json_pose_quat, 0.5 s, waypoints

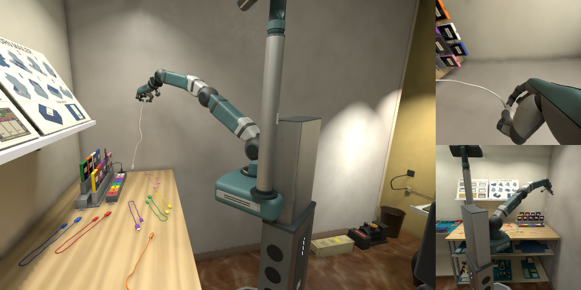R 859 2 484, 52 -46 -71, 75 65 12, 3, tips 20 35 106, 20 60 107, 6 45 63. Base. Camera -344 781 501, 61 -77 -20, -78 -62 3
{"arm": {"position": [0.859, 0.002, 0.484], "rotation": [0.364, 0.404, 0.833, -0.103], "gripper": 0.003, "thumb": [0.020, 0.035, 0.106], "index": [0.020, 0.060, 0.107], "middle": [0.006, 0.045, 0.063]}, "base": [0.000, 0.000, 0.000]}

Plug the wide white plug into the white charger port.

{"arm": {"rotation": [0.364, 0.404, 0.833, -0.102], "gripper": 0.000, "thumb": [0.021, 0.047, 0.100], "index": [0.021, 0.046, 0.099]}}
